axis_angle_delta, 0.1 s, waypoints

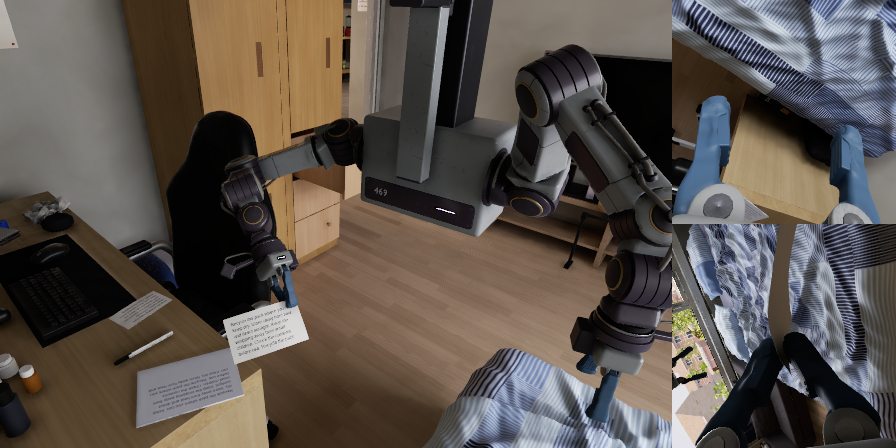R 404 -77 353, 27 74 -62, -4 -63 -78, 1. L 311 404 388, 5 -3 -100, 96 29 4, 72. Base. Camera 843 366 847, -70 -54 -47, -61 79 1

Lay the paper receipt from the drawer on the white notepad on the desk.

right position: -0.2 0.0 0.0; rotation: -0.74 0.17 0.65 0.5; gripper: 0.0
left position: -0.2 0.0 -0.1; rotation: 0.42 0.87 -0.25 0.1
base: 0.9 0.1 0.4
